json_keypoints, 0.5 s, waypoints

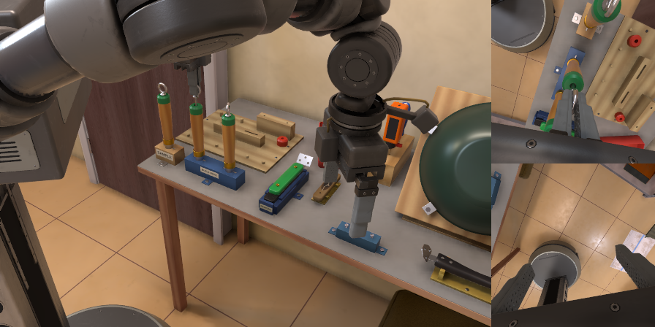R 543 -326 369, 0 0 -100, 0 -100 0, 110. L 363 309 255, 0 0 -100, 55 84 0, 6. Base. Camera 337 -793 771, 12 81 -57, 99 -15 0
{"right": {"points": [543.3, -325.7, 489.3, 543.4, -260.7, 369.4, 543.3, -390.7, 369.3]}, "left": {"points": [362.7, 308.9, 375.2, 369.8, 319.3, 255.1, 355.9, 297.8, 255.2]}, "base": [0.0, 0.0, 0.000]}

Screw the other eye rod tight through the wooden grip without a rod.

{"right": {"points": [543.3, -325.6, 489.2, 543.4, -260.5, 369.2, 543.3, -390.5, 369.2]}, "left": {"points": [362.0, 309.2, 353.5, 367.8, 317.2, 233.5, 356.9, 300.4, 233.6]}, "base": [-0.3, 0.0, 0.000]}
